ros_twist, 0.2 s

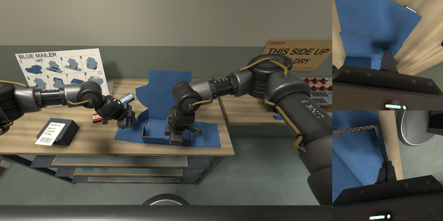R 408 -26 52, 2 13 -99, -100 4 -1, 3. L 526 162 34, 26 -35 -90, 97 9 24, 0. Base. Head 0 52. Camera 123 1 644, 62 0 -79, 0 -100 0

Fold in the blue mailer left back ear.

right_twist: {linear: {x: 0.000, y: 0.000, z: 0.000}, angular: {x: 0.00, y: 0.00, z: 0.00}}
right_gripper: {position: 0.000}
left_twist: {linear: {x: 0.005, y: -0.130, z: 0.068}, angular: {x: 0.29, y: -0.40, z: 0.12}}
left_gripper: {position: 0.000}
cmd_vel: {linear: {x: 0.000, y: 0.000}, angular: {z: 0.00}}
head: {pan: 0.00, tilt: 0.00}
